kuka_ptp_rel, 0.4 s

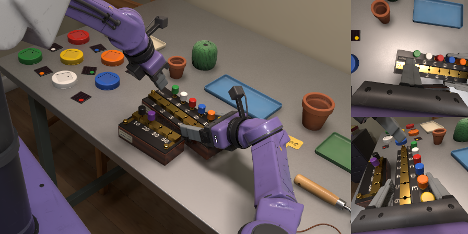R joints 81 -13 87 33 135 57 -94, 573 259 46, -8 91 -41, 100 9 0, 75. L joints 164 28 -7 111 -36 -27 -155, 554 387 99, 50 4 -86, 8 -100 0, 0. Torso joints 607. Camera -14 -359 732, 50 60 -62, 79 -61 5

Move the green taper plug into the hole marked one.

R: PTP_REL {A1 -1.32, A2 -2.04, A3 0.15, A4 -4.11, A5 -0.15, A6 1.71, A7 -2.56}
R: GRIP(64.6)
L: PTP_REL {A1 -3.66, A2 -0.33, A3 4.20, A4 -5.71, A5 2.62, A6 -4.03, A7 0.84}
L: GRIP(22.0)
